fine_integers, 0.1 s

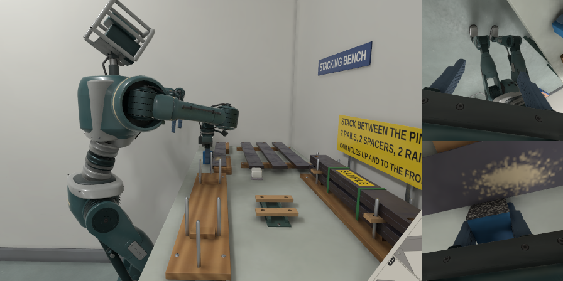R 456 14 23, -1 0 -100, -60 -80 1, 44. L 430 283 153, -30 -34 -89, -7 -93 37, 86. Base. Camera -279 -1074 335, 56 81 -16, 82 -57 -1
45620,1377,2344,29733,-9980,-167,4431,43009,28334,15334,27407,-1700,-4011,8612,0,0,0

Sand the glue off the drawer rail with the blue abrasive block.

46370,1531,2344,29714,-10119,50,3455,43069,28303,15310,27402,-1695,-4024,8612,10,17,2
